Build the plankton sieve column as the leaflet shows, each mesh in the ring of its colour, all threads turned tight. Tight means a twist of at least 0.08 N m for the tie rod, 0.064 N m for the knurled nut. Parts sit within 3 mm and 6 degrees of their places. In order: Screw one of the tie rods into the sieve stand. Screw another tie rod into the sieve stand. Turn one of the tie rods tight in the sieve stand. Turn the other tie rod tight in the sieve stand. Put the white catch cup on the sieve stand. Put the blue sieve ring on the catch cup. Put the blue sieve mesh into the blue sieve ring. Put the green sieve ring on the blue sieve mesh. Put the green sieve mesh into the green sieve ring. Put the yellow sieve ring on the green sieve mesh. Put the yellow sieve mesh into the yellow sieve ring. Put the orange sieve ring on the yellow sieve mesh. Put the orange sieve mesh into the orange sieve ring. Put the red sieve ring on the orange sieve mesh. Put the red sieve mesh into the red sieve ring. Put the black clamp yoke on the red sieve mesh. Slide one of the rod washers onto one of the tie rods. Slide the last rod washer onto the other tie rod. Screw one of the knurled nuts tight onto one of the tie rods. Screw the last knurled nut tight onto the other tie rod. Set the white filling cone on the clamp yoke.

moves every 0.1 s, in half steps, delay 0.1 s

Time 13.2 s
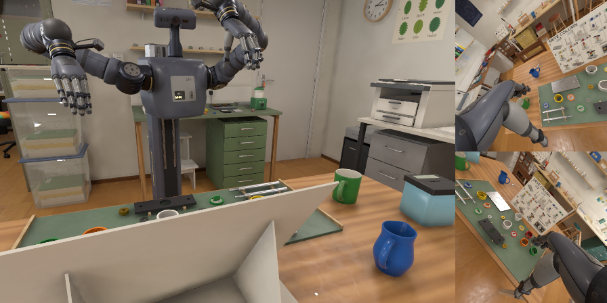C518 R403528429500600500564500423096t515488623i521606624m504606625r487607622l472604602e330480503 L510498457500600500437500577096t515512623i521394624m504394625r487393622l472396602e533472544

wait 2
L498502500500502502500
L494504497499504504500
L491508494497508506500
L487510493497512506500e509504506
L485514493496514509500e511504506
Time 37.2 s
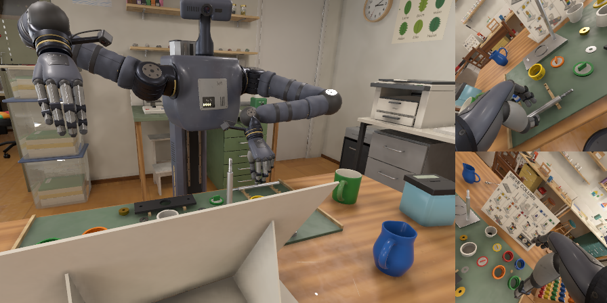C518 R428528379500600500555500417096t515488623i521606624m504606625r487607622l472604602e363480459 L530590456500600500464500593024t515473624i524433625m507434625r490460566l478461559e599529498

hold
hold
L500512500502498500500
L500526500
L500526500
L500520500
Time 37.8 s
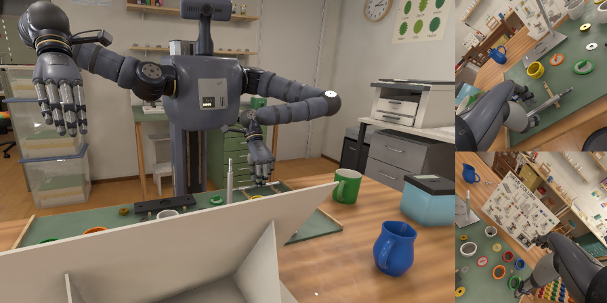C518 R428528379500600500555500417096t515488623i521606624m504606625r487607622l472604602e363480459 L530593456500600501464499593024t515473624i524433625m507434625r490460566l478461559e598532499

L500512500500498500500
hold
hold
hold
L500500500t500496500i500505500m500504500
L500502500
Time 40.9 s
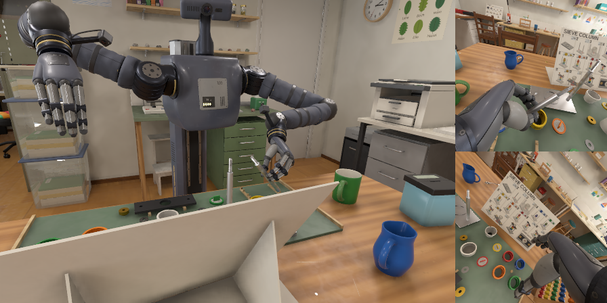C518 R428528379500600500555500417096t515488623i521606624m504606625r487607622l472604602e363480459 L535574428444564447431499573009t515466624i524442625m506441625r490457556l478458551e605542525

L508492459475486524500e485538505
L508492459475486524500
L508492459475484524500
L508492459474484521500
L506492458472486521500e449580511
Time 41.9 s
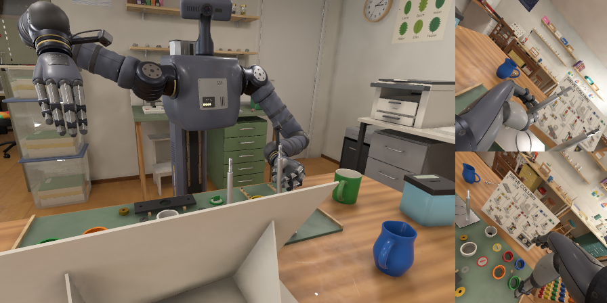C518 R428528379500600500555500417096t515488623i521606624m504606625r487607622l472604602e363480459 L540569404447506415415499553009t515466624i523442625m506441625r490457556l478458551e578578528

L501504486491494506500e449534502
L501506492495496505500e462524505
L500506498498498502500e475516505
L500502500
hold
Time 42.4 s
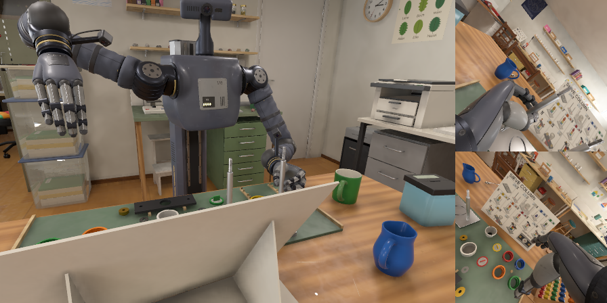C518 R428528379500600500555500417096t515488623i521606624m504606625r487607622l472604602e363480459 L540570402450501413413499550009t515466624i523442625m506441625r490457556l478458551e569584529

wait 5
L498500500
L496502499e483508503
Le483508503
hold
hold
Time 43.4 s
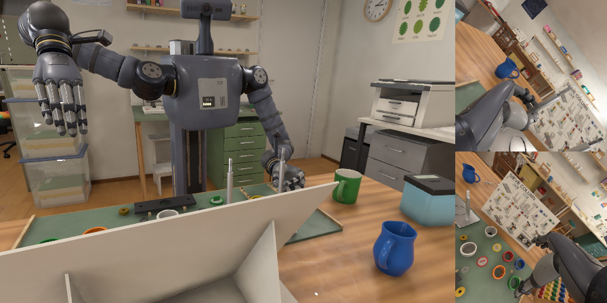C518 R428528379500600500555500417096t515488623i521606624m504606625r487607622l472604602e363479459 L540570402450501413413499550009t515466624i523442625m506441625r490457556l478458551e567585529

hold
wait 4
L498502500e487508504
L498506500e478512506
L500510502e480510506
hold
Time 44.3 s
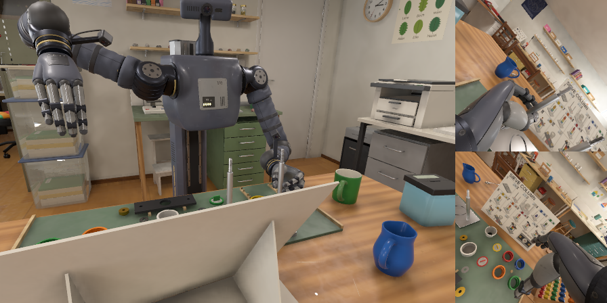C518 R428528379500600500555500417096t515488623i521606624m504606625r487607622l472604602e363480459 L539571402450501413413499550009t515466624i523442625m506441625r490457556l478458551e564587530

Li499507498m499507497
hold
hold
L500506500
L500512500e478510506
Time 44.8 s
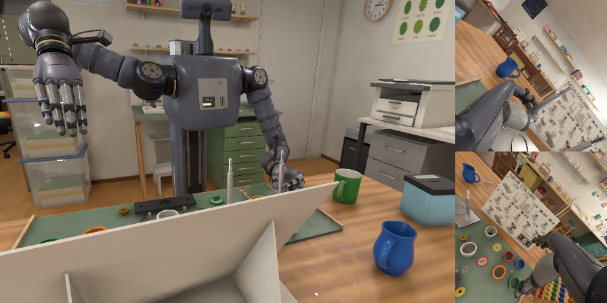C518 R428528379500600500555500417096t515488623i521606624m504606625r487607622l472604602e363480459 L539572402450501413413499550009t515466624i524442626m506441625r490457556l478458551e563587531

L500510500e481510505
Le494502501
Lt501488497i498510497m500508496
hold
hold
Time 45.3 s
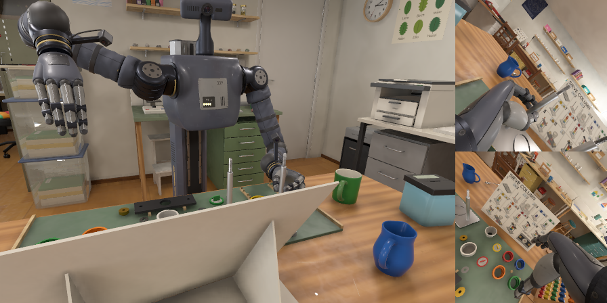C518 R429528379500600500555500417096t515488623i521606624m504606625r487607622l472604602e363480459 L540573402450501413413499550009t515465624i524441626m506441625r490457556l478458551e561588531

hold
hold
Rr500499500
Ri501500500m501500500r500480501l501492504
Ri502500500m502500500r501448487l503463506
Ri502500500r502439457l507439486
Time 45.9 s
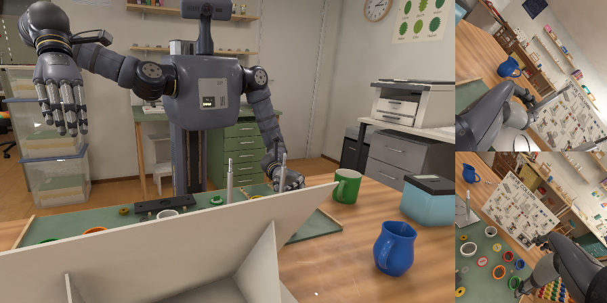C518 R429528379500600500555500417096t515488623i522605624m505606625r488579621l473589608e363480459 L540573402450501413413499550009t515465624i524441626m506441625r490457556l478458551e560588532

Rr502461448l506449460
Rr502488463l504476457
Rr501499489l500496474
Rr500500498l500501490
R500500500t500504501i500493501m500496500r500500497l500501495 Lt500491497i499507497m500506497
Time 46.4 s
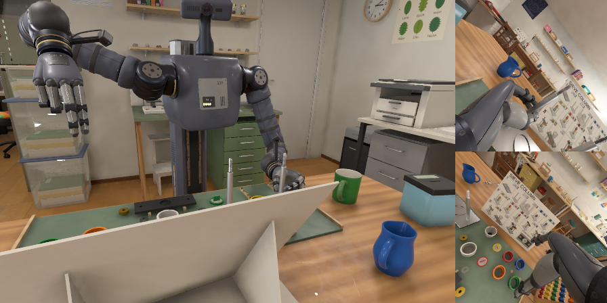C518 R429528379500600500555500417096t515488623i523606624m506606625r490540570l478538562e363480459 L540573402450501413413499550009t515465624i524441626m506441625r490457556l478458551e560588532

R508500501500494500500t500512501i500485501m500488500 Lt500497499i500503499m500502499
R518500503500488500500i500486500m500488500 L496498499t500501500i500499500m500499500e490504500
R535502507500480500500t500513500i501489500m500488500 Lt500502500i499498500m500498500e490504500
R549504511500472500500t500512500i501488500m500488500 L498498502t500503500i499497500m500497500
R559504511500468500500t500513500i500487500m501488500 L506500513t500504500i500496500m500496500
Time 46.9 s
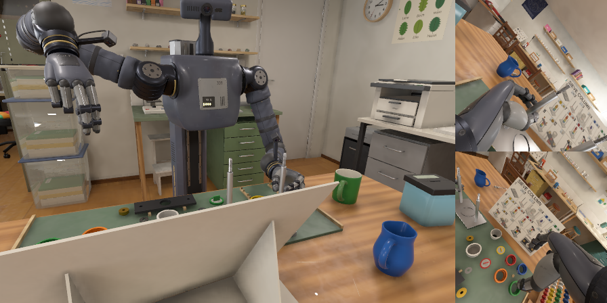C518 R436528380500600500567500426066t515505624i524585625m506589625r490540566l479539559e363483454 L540573402450501413413499550014t515467624i523438626m507438625r490457556l478458551e559589532

R563504512500464500500t500513500i500488500m501488500 L514502525t500506500i500491499m500493500r500502504l500502503
R565504512500462500500t500511500i500488500m500488500 L525496527507506495500t500505500i500493499m500496500l501503505
R563504512500464500500t500510500i500495500m500488500 L532492524514510490500i500497499r500502507l501502506
R553504508500472500500t500509500i500495500m500495500 L532492516516512491500t500502500i500501500r500500504
R541502508500478498500t500503500m500495500 L523492508514512490500r500500503l500500504
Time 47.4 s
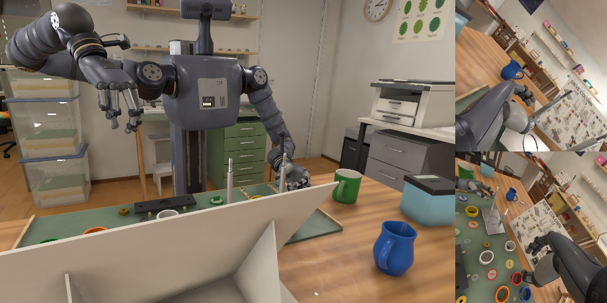C518 R453529383499600500588501452033t515523624i524570625m507571625r490540566l479539559e367497437 L546573408445510417416499555026t515473624i524431625m507432625r490459562l479461557e575581536

R529502508500480498500t500503500e525590442 L519490506512512490500r500500502l500500502
R533502508500480498500t500504499i499497499m500497499e551636422 L522490504514512488500r500500502
R551502508500472500500t499500500i500499500m500499500e578632413 L530490504519516483500r500500502l501500501
R563504510500466502500t500503500i500498500m500498500e584586424 L536488505524520480500
R569502513500462502500t501509498i500495499m500495499r500500498l500500498e577544439 L539486509524520478500r500501501
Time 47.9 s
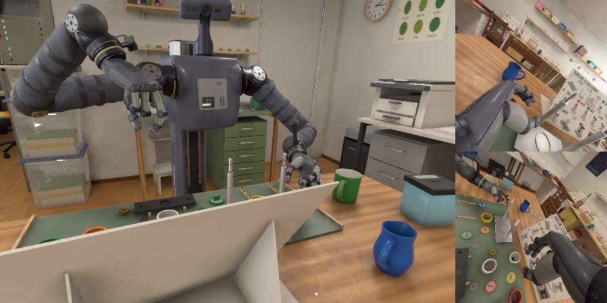C518 R463530385500600500596500472026t515526624i524566625m506568625r490540566l479539559e377522422 L551571410438528427424500565027t515474624i523432625m507432625r490459565l479461559e592567534

R566502515500462500500t500501500i500501500m499500500r500501500l501500500e577532447 L536484513523520478500
R564502514500464500500m500502500 L534484513523522478500
R563506512500464500500t499495501r500500501l500500501 L534486513521522475500
R563504510500462500500 L532488516519520473500
R565502512500462500500 L529488520519520473500
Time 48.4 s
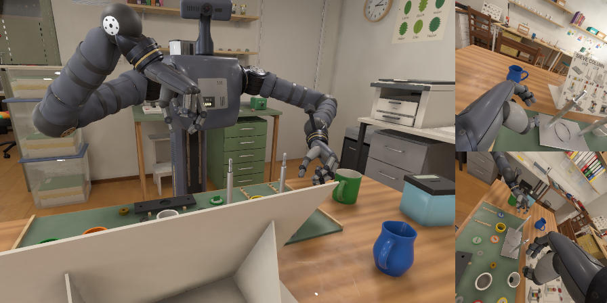C518 R483531389500600500599500511026t515527624i524567625m506567625r490540566l479539559e403532406 L562568415436559450439501579027t515474624i523432625m507432625r490460566l479461560e610531531

R564504514500464500500 L526486523519520475500
R564504514500464498500 L521488526517520475500
R563504512500464498500 L513492529517522473500
R565504512500464500500 L509494530516522470500
R565504512500464500500e562480485 L504494531514522470500
